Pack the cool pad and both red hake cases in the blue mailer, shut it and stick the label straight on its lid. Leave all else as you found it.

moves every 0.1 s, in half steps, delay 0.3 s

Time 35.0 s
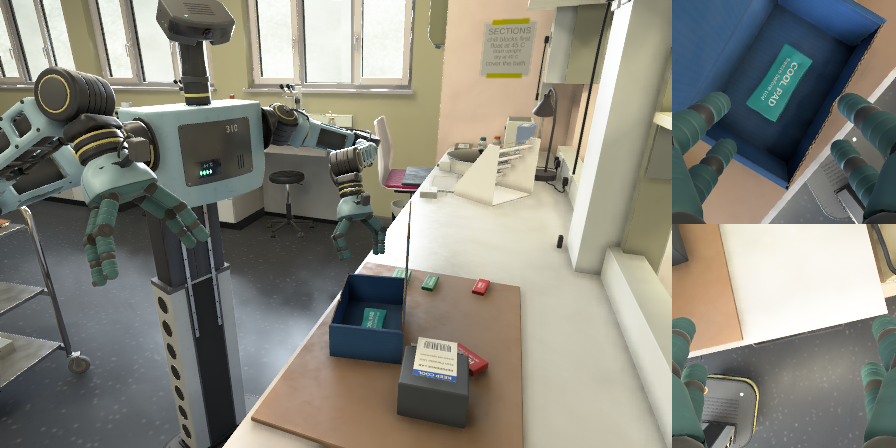C521 R443554374542587473446500416112t519434631i519566631m481566631r481434631e355546401 L515603479516588456406500465069t519543631i519457631m481457631r481543631e518560578

B499468585
R497498503500500500500 B499468586
B499468586
B498468587
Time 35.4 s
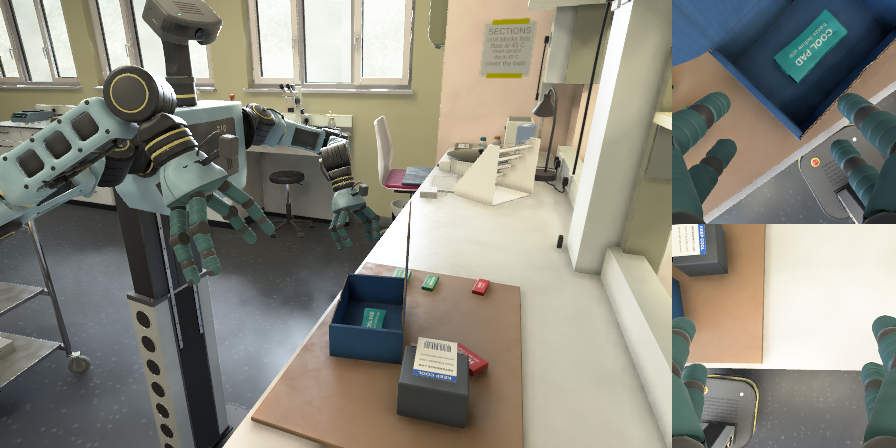C521 R469554378547587484468500405112t519434631i519566631m481566631r481434631e377546382 L514603496526588461417500444069t519543631i519457631m481457631r481543631e493560594

B499468586
B499468585
B499469583
B498470582
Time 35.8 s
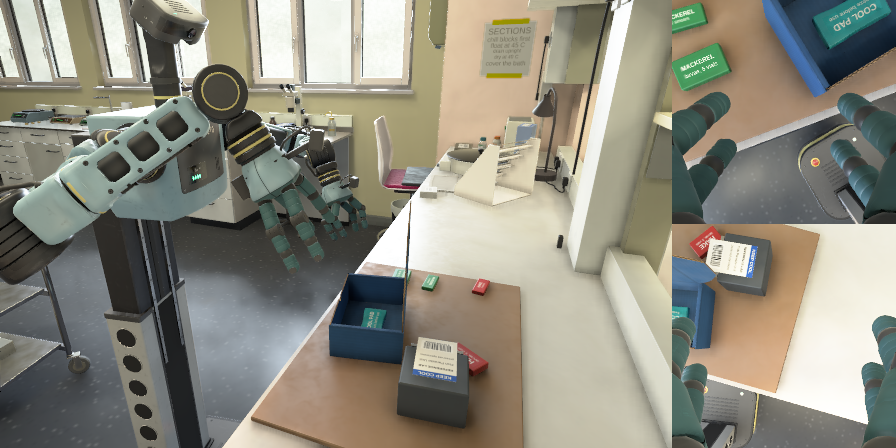C521 R495554387550587497493500400112t519434631i519566631m481566631r481434631e405546368 L508603513535588469434500425069t519543631i519457631m481457631r481543631e463560602

B499471579
B499472576
B499473572
R498500501 B498475568
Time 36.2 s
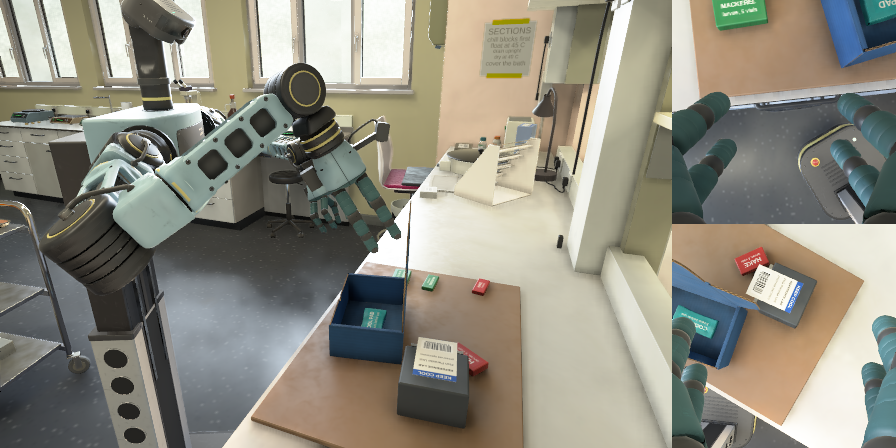C521 R519554405549587511521500402112t519434631i519566631m481566631r481434631e441546362 L497603530542588480458500409069t519543631i519457631m481457631r481543631e425560603

B498477563
B498478559
B499480554
B499482548
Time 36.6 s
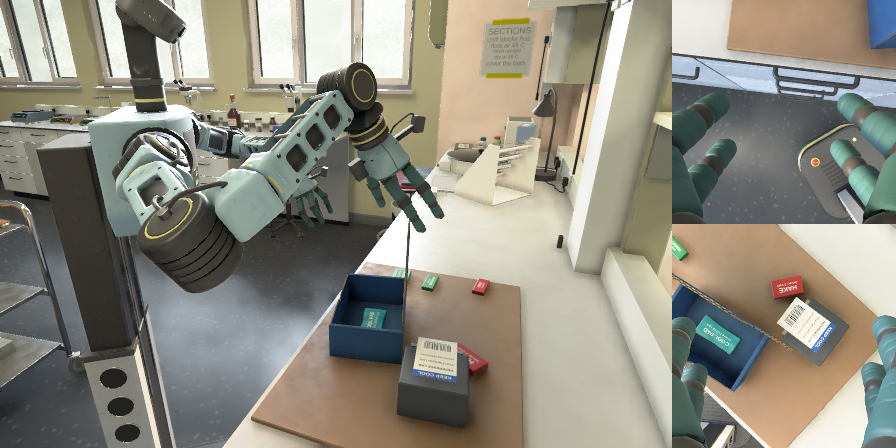C521 R533555423545587520541500409112t519434631i519566631m481566631r481434631e466546364 L485603540546588489478500403069t519543631i519457631m481457631r481543631e401560596

B499484542
B499486537
B499489530
B499492523
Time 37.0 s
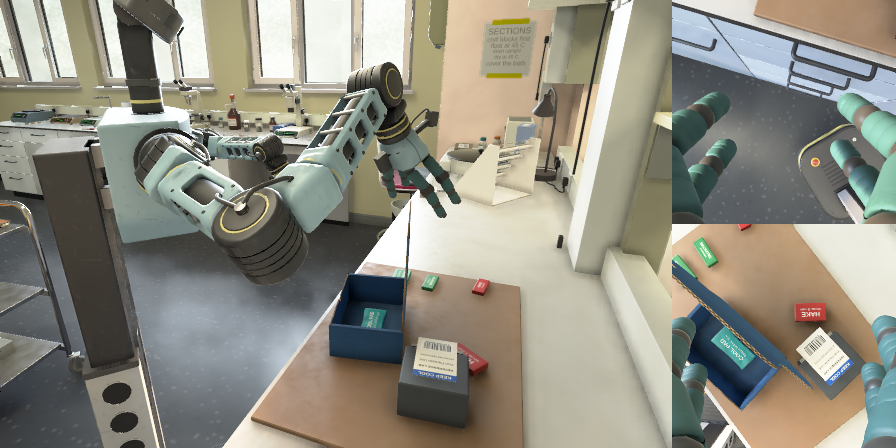C521 R541555437542587527555500416112t519434631i519566631m481566631r481434631e483546369 L476603545547588496493500400069t519543631i519457631m481457631r481543631e385560589

B499494517
B499496511
hold
hold
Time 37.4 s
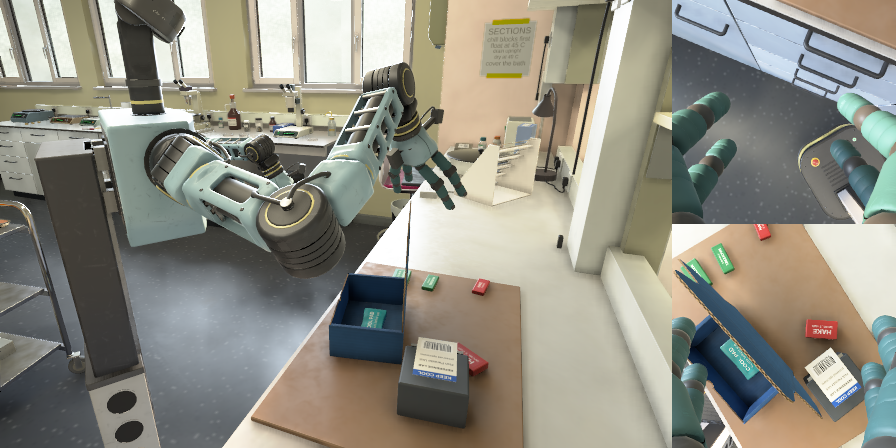C521 R544555445540587530561500421112t519434631i519566631m481566631r481434631e490546371 L471603548547588500501500400069t519543631i519457631m481457631r481543631e378560585

hold
R497500500t500501500i500499500m500499500r500501500
R506506498497502503500t500505500i500495500m500495500r500505500
R519514495495504507500
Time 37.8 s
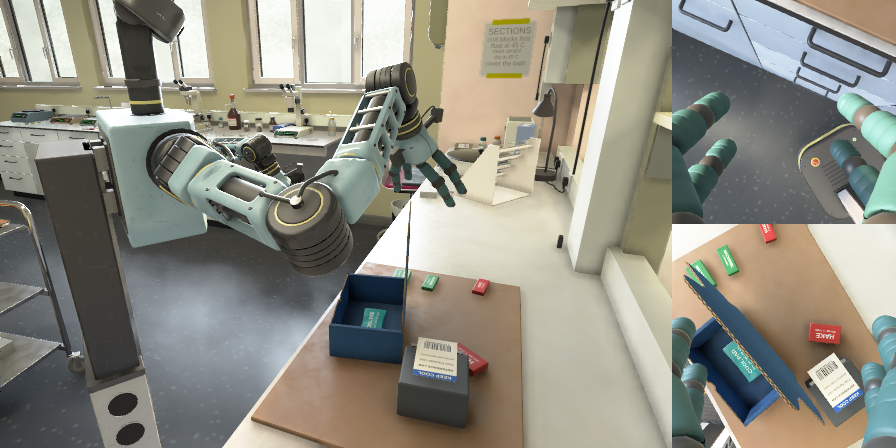C521 R545554447539587531562500422112t519434631i519566631m481566631r481434631e492546372 L469603548547588501503500400069t519543631i519457631m481457631r481543631e376560584

R542530491491508515500t500505500i500495500m500495500r500505500
R562548490488510520500t500502501i500497501m500497501r500503501
R575570487485512523500t500507501i500490502m500489502r500511502
R577590483482512522500t500502501i500496501m500496501r500504501
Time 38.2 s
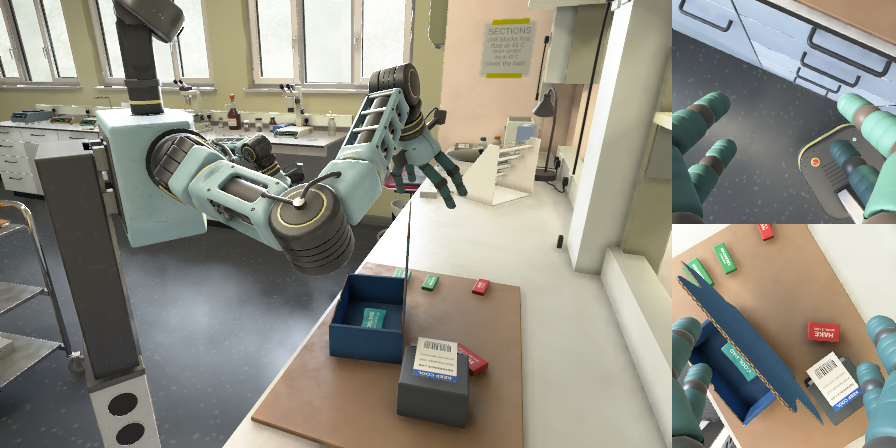C521 R548557446537589529561501421105t519439631i519561631m481561631r481439631e493548375 L469603548547588501503500400069t519543631i519457631m481457631r481543631e376560584

R563608479486510517500t500506501i500490502m500490502r500509502
R546622475489508512500t500497498i500504498m500504498r500496498
R531632472t500497498
R524638470t500496499r500494498
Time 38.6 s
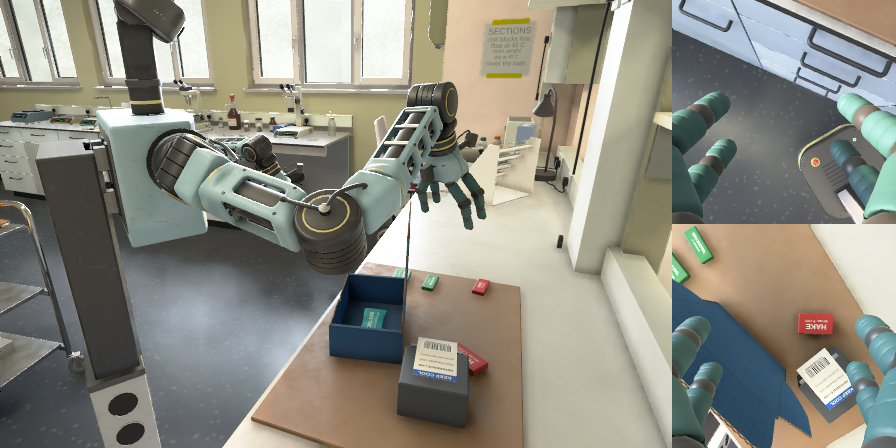C521 R558567444527594521556502417096t519443632i519555633m481555633r481445633e498551382 L470603548547588501503500400069t519543631i519457631m481457631r481543631e376560584

R519642469i500503499
R517644470
R515644472m500501500
R515642472
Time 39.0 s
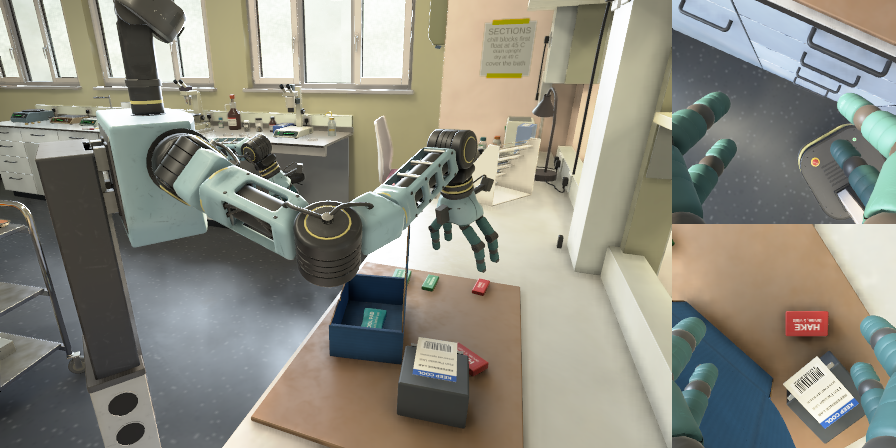C521 R565591439523596517554501416102t519441631i519559631m481558631r481442631e496556381 L469603548547588501503500400069t519543631i519457631m481457631r481543631e376559584

R514632473499500498500
R511618475
R508590481
R504562486
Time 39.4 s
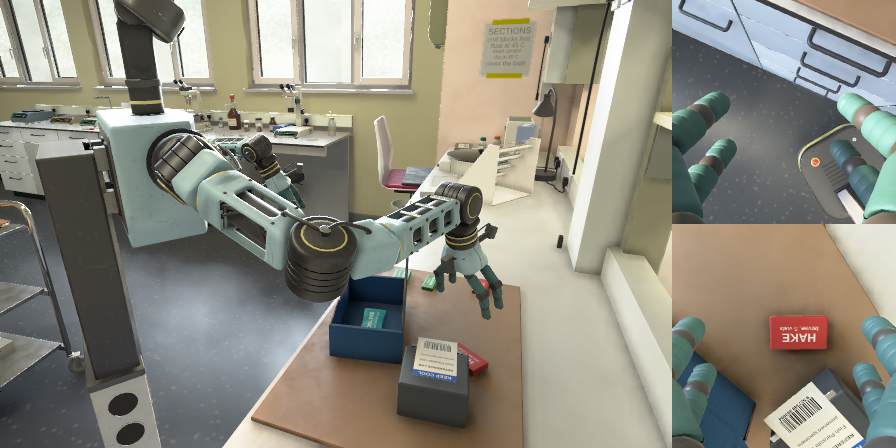C521 R568611436523596516554501416102t519441631i519559631m481559631r481441631e494560380 L469603548547588501503500400069t519543631i519457631m481457631r481543631e376560584

R501534492
hold
hold
R497500500
